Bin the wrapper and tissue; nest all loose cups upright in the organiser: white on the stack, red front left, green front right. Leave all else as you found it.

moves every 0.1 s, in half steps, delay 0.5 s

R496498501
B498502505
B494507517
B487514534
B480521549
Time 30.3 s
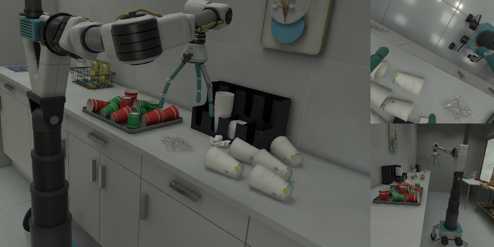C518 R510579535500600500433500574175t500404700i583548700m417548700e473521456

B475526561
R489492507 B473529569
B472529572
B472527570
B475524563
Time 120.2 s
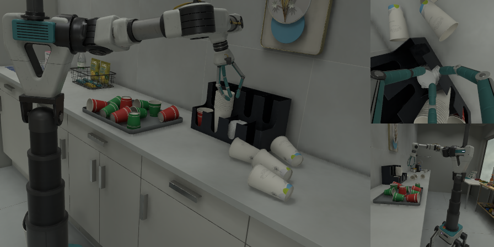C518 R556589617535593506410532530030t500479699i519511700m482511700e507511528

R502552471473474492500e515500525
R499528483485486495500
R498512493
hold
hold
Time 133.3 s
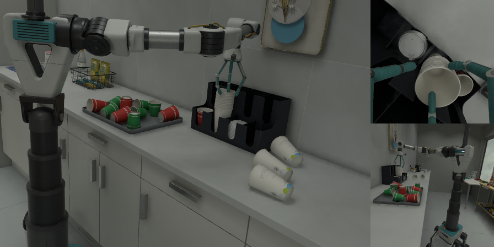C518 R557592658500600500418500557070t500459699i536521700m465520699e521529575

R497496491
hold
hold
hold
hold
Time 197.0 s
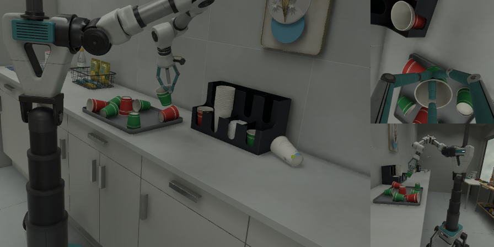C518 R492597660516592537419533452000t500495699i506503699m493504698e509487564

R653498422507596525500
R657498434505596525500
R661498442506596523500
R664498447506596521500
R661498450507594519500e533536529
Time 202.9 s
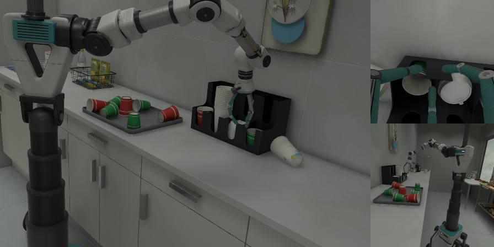C518 R569615622510598515461490592049t500468700i527515700m473515700e512498551

R354482563512426502500
R357488572514426502500
R360492579516424503500
R362496586516424501500
R362498591519426499500
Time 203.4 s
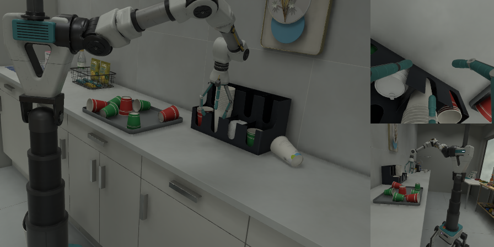C518 R538610633498598521420486558086t500451700i542525700m458524700e509495545

R362498592521426498500
R362498592524426497500e535580558
R361498594526426495500
R363500597528426496500
R365504604531426495500
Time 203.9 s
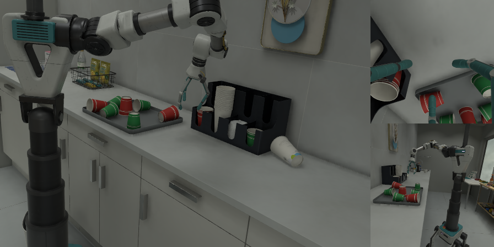C518 R508608649485595526402482508086t500451700i543525700m457524700e512501547

R369508609533426495500
R375512617535426494500
R382516623538428492500
R387518627540430491500
R391520626540432491500e470604621
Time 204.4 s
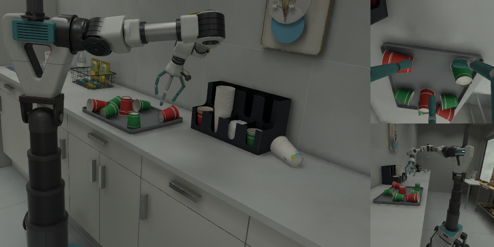C518 R480608669473591530412489455086t500451700i543525700m457524700e519517561

R401518616538438491500
R413516603536446492500
R433510578529460494500
R453506553520474496500
R473502527511486497500
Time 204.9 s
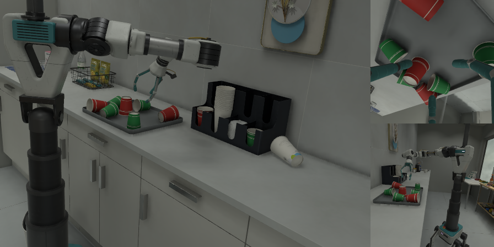C518 R455611694460585535446509416086t500451700i543525700m457524700e520542585

hold
hold
R498496499502500501500
hold
hold
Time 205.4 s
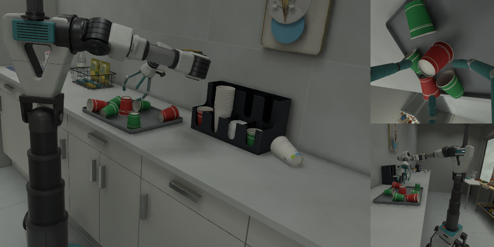C518 R440614713452579537476529407086t500451700i543525700m457524700e513556604

hold
R496508499
R493520502
R488538505
R483548509
R480552511
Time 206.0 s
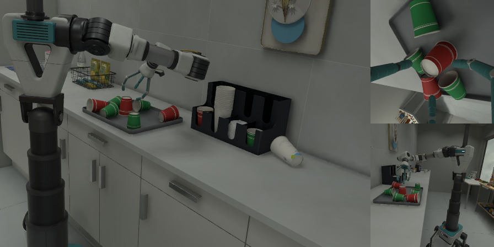C518 R439614714451579538478531407086t500451700i543525700m457524700e512558606

R480548513
R482542511
R481536509
R486526506
R488518505
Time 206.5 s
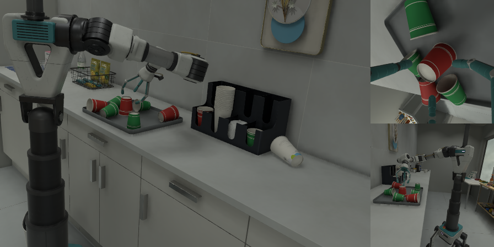C518 R438620715451579538478530407086t500451700i543525700m457524700e511560607

hold
hold
R496498499
Rt500503500i498499500m502499500
Rt500508500i493496500m507496500
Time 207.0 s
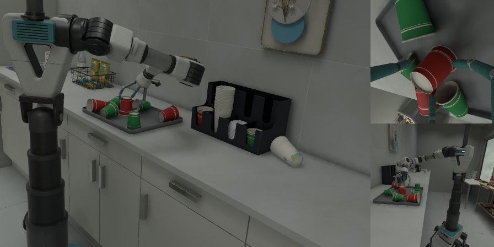C518 R435629718451579538478531407086t500451700i543525700m457524700e508565610

Rt500501500i499499500m501499500
Rt500505499i493496499m507496499
Ri498499500m502499500
Rt500505500i496497500m505498500
Rt500505500i497498500m504498500
Ri494497499m506496499
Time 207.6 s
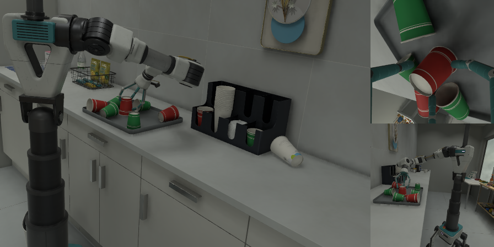C518 R434630718451579538478531407076t500456700i539522700m461522700e508565611

Rt500502500i498499500m502499500
Rt500503500i497498500m504497500
Rt500506499i495497499m506495499
R499492498
R499482498t500506499i496498499m507495498
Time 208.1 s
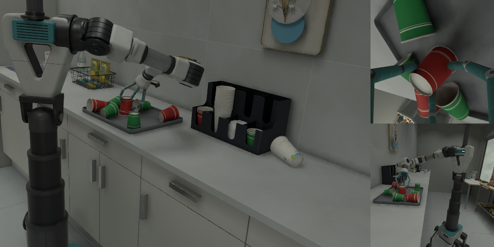C518 R434630718451579538478531407065t500461699i534519699m466520700e508565611

R497462497t500504500i499500500m505495499
R497440497t500503500i501501501m503495500
R497424497i502501501m502495500
R498416499t500502500i502501501m501496500
R496426499i502501500
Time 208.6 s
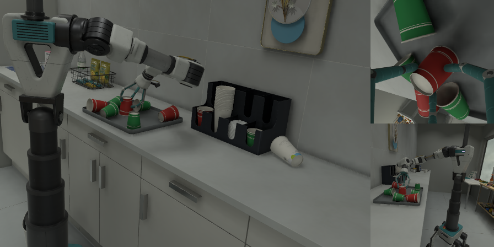C518 R434629718451579538478531407058t500463699i527516698m468520699e508565611

R496442499
R497464497t500502500m501498500
R499480498
hold
Ri501500500m502498499
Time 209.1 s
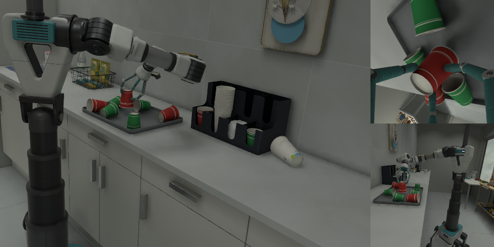C518 R434617718451579538478531408059t500463700i528517699m468519700e509562611

hold
hold
R497500495504498495500t500501500
R498500491508494488500m501498500
R498502485516488474500
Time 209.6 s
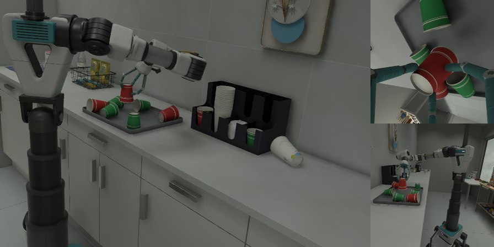C518 R434611718451579538478531407060t500463700i530517699m468519700e509559611

R499504481523484463500
R497508474530478448500
R498510470533474439500
R499514468531470432500
R501514467528470427500
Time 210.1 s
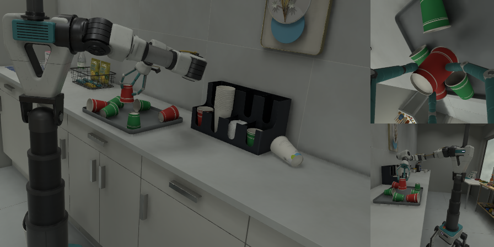C518 R434612718453579539480534408060t500463700i530517699m468519699e510559611

R501514469524470426500
R501514469520470425500
R498514470517470424500
R498514470511472422500e473508548
R500514473506472423500e467508555
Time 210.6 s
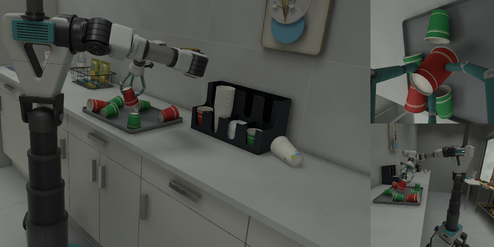C518 R436615713478584550513553416060t500463700i530517699m468519700e511555610

R500516471503474421500
R500518471499476420500
R500518471495478419500
R500518471489480419500m502499499e438508575
R500520471485482418500e430484588
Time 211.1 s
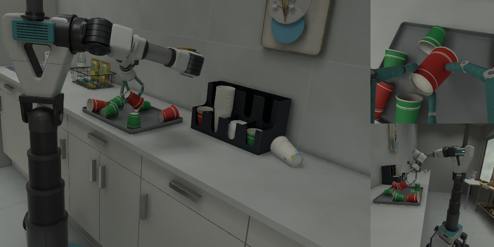C518 R439618708511580559557544431060t500463700i531517699m468519700e507556617

R500522473483484424500m502499500e422466594
R501524475481488430500e416460592
R502530480484492443500e423470575
R503536484486494456500e432476559
R503542490492496472500e448484541
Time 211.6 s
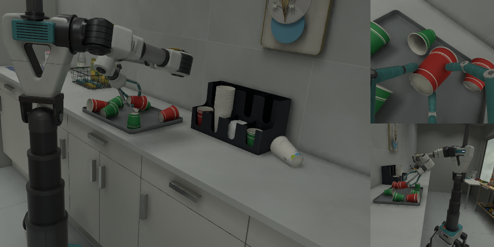C518 R442622702542567561582502442060t500463700i531517699m468519699e497560631

R502544494e462488528
R501540496e471494519
R499534496e480496513
R499524498e485494510
R497514497m501499500e489492507
